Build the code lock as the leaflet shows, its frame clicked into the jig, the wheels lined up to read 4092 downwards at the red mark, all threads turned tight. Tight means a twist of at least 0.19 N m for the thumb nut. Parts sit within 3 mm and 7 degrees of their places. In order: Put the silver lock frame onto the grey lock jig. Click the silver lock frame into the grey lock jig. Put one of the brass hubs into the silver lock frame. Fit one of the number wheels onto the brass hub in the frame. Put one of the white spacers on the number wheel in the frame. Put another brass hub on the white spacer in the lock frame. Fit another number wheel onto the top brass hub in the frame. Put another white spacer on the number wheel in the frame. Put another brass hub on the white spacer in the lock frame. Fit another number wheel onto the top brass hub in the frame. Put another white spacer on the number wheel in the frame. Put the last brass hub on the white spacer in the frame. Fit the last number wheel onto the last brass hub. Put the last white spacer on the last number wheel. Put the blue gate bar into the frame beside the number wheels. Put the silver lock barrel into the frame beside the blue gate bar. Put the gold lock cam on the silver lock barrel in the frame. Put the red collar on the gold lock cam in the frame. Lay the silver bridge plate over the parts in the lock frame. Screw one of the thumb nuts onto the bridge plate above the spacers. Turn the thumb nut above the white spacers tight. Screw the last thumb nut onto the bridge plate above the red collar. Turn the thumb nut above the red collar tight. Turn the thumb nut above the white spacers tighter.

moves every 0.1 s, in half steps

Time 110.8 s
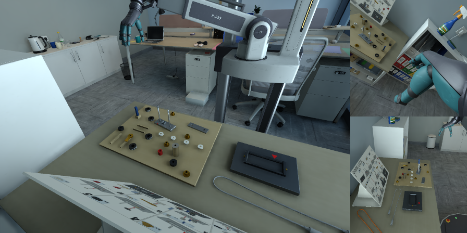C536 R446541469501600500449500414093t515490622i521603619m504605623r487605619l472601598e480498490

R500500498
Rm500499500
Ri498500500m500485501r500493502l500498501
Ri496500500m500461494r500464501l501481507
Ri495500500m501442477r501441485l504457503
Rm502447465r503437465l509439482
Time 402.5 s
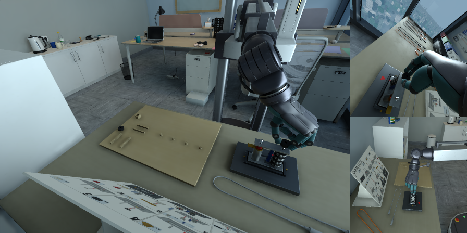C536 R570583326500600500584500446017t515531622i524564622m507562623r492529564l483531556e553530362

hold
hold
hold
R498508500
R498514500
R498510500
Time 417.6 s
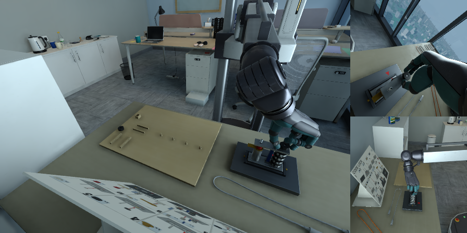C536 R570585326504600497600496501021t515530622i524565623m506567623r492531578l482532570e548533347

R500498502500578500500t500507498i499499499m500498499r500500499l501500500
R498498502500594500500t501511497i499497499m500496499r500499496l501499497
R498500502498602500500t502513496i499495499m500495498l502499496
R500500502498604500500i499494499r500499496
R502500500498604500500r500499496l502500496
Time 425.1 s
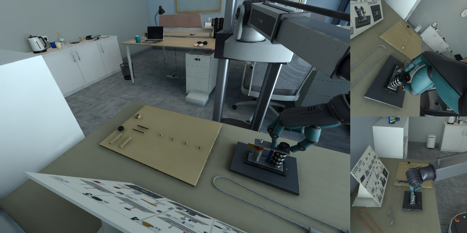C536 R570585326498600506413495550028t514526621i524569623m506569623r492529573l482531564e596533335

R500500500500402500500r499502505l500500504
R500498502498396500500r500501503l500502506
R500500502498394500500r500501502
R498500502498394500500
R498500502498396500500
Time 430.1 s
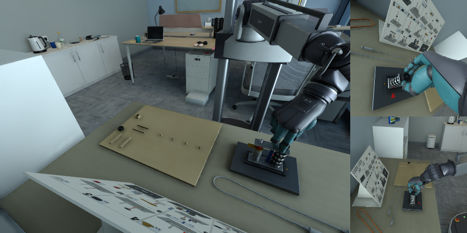C536 R570586326494600502416496446024t513527621i523566623m506567622r492529567l483530558e596533365

R498500502498396498500
R498498502498396498500t499501500
R498498502496400498500t500499501i500501500r500500503l500500502
R496500500498400498500t501498501m500501500l500501505
R494500500498402498500i500501500
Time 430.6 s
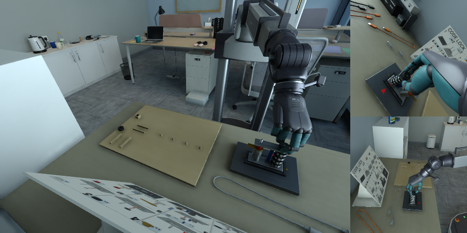C536 R570586326495600498497498400025t513527622i523567623m506567622r492528570l483530561e577533380

R496498498498400496500r500501503l500501504
R496498498500396496500t501499500i500501500r499502505l500501504
R496498498500394496500t501499500i500501500m500501500r499502505l499501504
R496498498500396496500m500501501r500501503l499501504
R496500498500396496500t501500500r500501503
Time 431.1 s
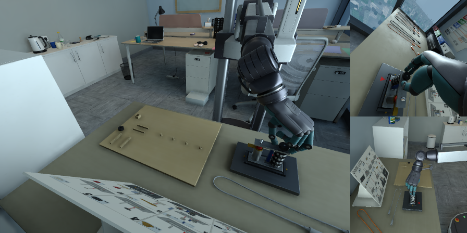C536 R570585326499600495574497433027t514526622i523568623m506568622r491530575l482532566e555533368

R496500498502394496500i500502500m500501500r500501503l500501505
R496500498502404498500t501504500i500499500m500497500
R498500498502420498500t500504500i500498500m500495500
R498500498504448498500t500504500m500496500
R498498498504478498500t500504500i500498500m500495500
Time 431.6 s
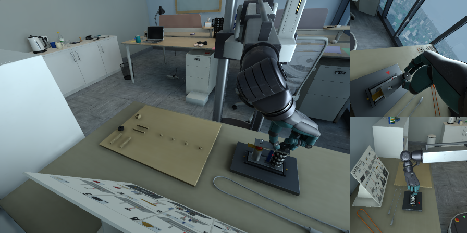C536 R570586326504600497600496505021t515530622i523567623m506566623r491532578l482532570e548533346

Ri500497500m500501500
Rt500498500m500501500
R498500500500500500500i500497500
R500500500500516500500t500503499i500501500m500497499
R500500500500544500500t500509498i500498500m500494499r500499497l501499498
R500500502500572500500t501511497i500498499m500494498r500499496l502499496
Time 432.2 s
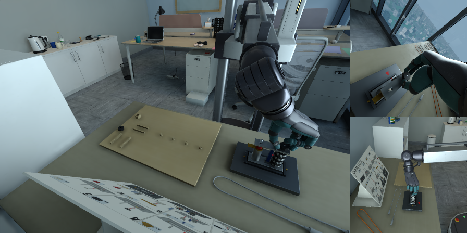C536 R570586326504600497600496492020t515531622i523566623m506565623r491531578l482532570e548533349

R500500502500592500500t501508498
R500500502498604500500t502509498m499495498r500499496l502499496
R500498502498606500500t502510497i499497499m499494498r500499496l501499496
R500500502498604500500t503511497r500499496
R500500500498604500500i499496500m500494498r500499496l501499496
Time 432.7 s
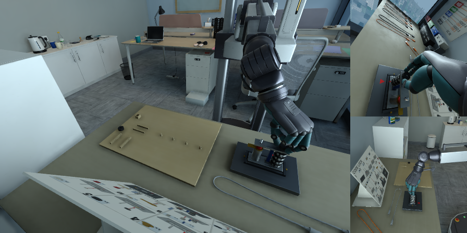C536 R570586326499600496553497415017t514532622i524565622m506563622r492530573l483530563e560533373

R500498500498604500500t503511496r500499496l501500496
R502500500498602500500i499495499r500499496
R502500498498598502500r500499496
R500500496498598502500r500499496l500500498
R500498496500602502500
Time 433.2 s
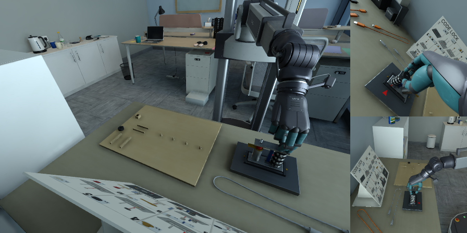C536 R570586326496600498461497408017t515532621i524565622m506563622r492528568l484530558e583533379

R500498496500604502500i499496499r500500496l500501499
R498500496500604502500
R498498496500604502500
R496498496502606502500
R496498496502606502500
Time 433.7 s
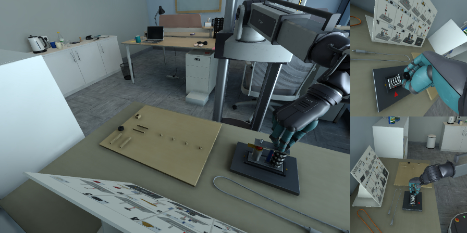C536 R571586326496600502402497481017t515531621i523564622m506562622r492528565l483531557e599533359

R496498496502606502500i499497500m500496499r500501497
R494498496502606502500
R494498498504598500500t502507498i500498499m500498499r500500499
R494498498504584500500t500501500i500500499m500500499r500500501l500500501
R494498498502548500500t501500500i500501500m500501500l500500501
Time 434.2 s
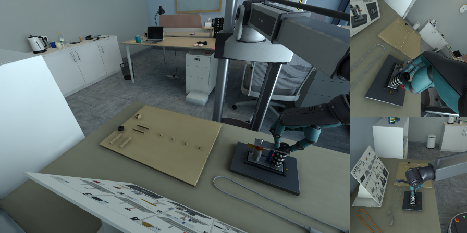C536 R571586326499600505425496566018t514530622i523564622m506563622r492529565l483531557e595533333

R496498498502490500500t501500500l501500500
R498498500502442500500t501499500i500502500m500501500l501500500
R498500502500412500500i500502500m500501500
R498500502500400500500t500499500m500502500
R500498502500396500500t499499499
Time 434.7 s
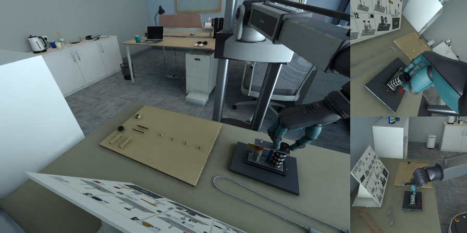C536 R570585326497600505402496519024t515527622i523566622m506565623r492529566l484531557e599533346

R500500502498396500500i500499500
R498500502498394500500i500498500
R498500502498394500500i500499500m500502500r499500503l500500502
R498500502498396500500
R498500502498398498500i500502500l499500502
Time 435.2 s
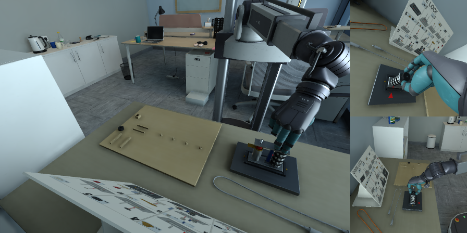C536 R570586326494600501430497428025t514527621i523565622m506567623r492529568l483531558e591533372

R498500502498400498500t501500501i500503500m500501500r500502505l500499506
R496498502498400498500t501499501r500502505l499500507
R494498500498400498500r500502505l500500505
R494498498498400496500r500501503l500500505
R496498498498398496500r500501503l500500504
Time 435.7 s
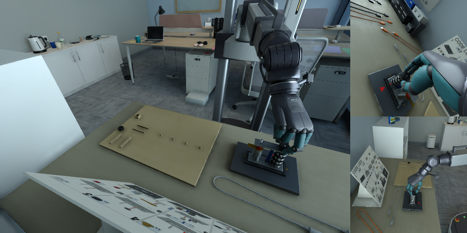C536 R570586326496600497517498401027t515526622i523568622m506568623r492531574l483531565e570533378

R496498500498396496500l500500504
R496500498500396496500m500501500r500500502
R496500498502394498500l500501502
R496500498502394498500r500500501
R498500498502400496500t500503500m500498500l500502502
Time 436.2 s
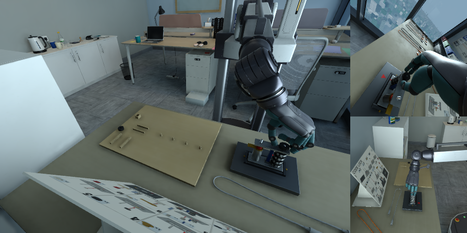C536 R570585326501600495591497460028t516526622i523568622m506569623r492531578l482531569e551533360

R496500498502414496500t499505500i500498500m500495500
R498500498502434498500
R498500498502464498500t499504500m500495500
Rt500504500i500498500m501500500
R498500500502498500500t500499500
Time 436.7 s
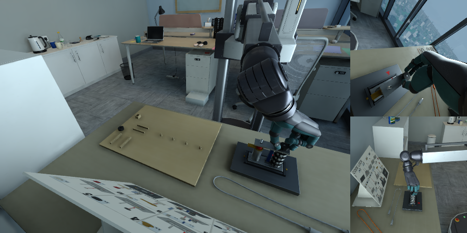C536 R570585326505600497600496507020t515531622i523567623m506565623r492532578l482532570e548533345

Ri500498501
Rt500503499i500501500m500497499
Rt500509498i500500499m499495499r500499498l500500499
R498500500500510500500t501510497i500498499m499494498r500499496l501499496
R498500502500534500500t501510497i500497499m500494498
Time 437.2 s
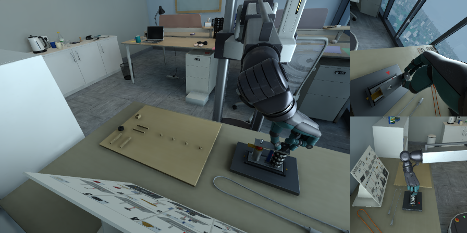C536 R570586326504600497600496507019t515532622i523566623m506565623r492531578l482532569e548533346

R500500502500562500500r500499496l502499496
R500498502500584498500t501510497i499496499m500494498r500499496l502500496
R500498502500598498500t502511497i499496499r500499496l501500496
R502500502498604500500t502512496i499495499m499493498r500499496l501499496
R502500502498606500500t503512496m500494498r500499496l500499496
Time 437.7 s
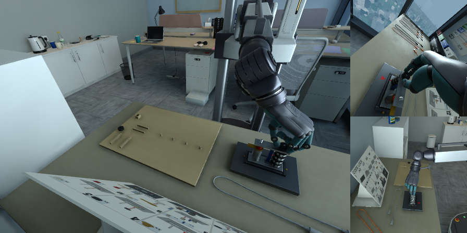C536 R570586326501600496574497433017t514533622i523565622m506563622r492530571l483531562e555533367

R502500500498604500500r500499496l500500496
R500500500498606500500r500499496
R502500500498602500500r500499496l500500498
R502500498498600502500r500500496
R502500498498600502500
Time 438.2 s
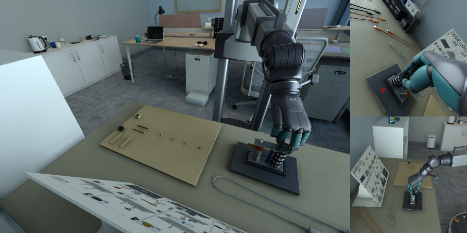C536 R570586326497600498486497401016t514533622i524565623m506563623r492528566l483531557e576533380

R502498496498600502500
R500500496500602502500
R498500496500604502500t504513496r500500497
R498498496500606502500
R498498494500606502500
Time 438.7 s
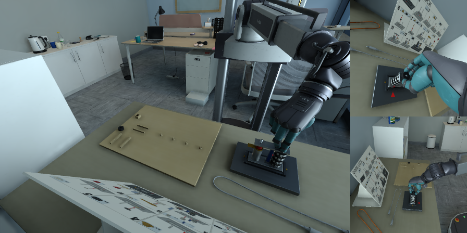C536 R570586326496600501416497446016t514532622i523565623m506562623r492529565l483530557e596533366

R496500494502604502500
R496500496502604502500
R496500496502606502500
R494498496502604500500t504510497i499498500m500497499r500500499
R494498496502590500500t501503499i500499500m500499500
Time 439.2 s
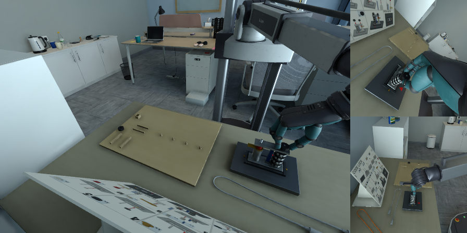C536 R571586326498600504413496548017t513532622i523565623m507563623r492529564l483530557e598533339

R494498498504570500500t501500500i500501500m500501500r499500500l501500500
R494498498504524500500t501500500r499500500l500500499
R494500498502478500500t502500500i500502500r500500499l500500501
R496500500500458500500t502500500i500502500m500501500r500500499l500500501
R498498500500454500500t503498500i500504500m500503500l500500501
